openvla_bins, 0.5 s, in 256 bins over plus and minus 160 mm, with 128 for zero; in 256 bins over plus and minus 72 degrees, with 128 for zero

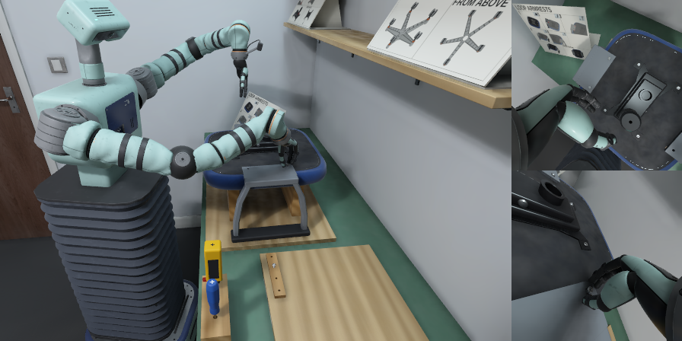R 109 -28 1088, 0 88 48, 73 -33 60, 21, tips 12 22 105, 20 56 106, 6 56 105. L -48 -304 1202, -1 97 -24, -1 -24 -97, 52, tips 12 -7 104, 18 -72 105, 3 -71 105. Base. Camera 767, 0 -88 -48

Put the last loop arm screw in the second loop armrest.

118 127 77 128 140 135 64 128 128 128 128 128 128 128 128 128 128 128 128 128 128 128 163 128 128 128 128 128 128 128 128 128 128 128 128
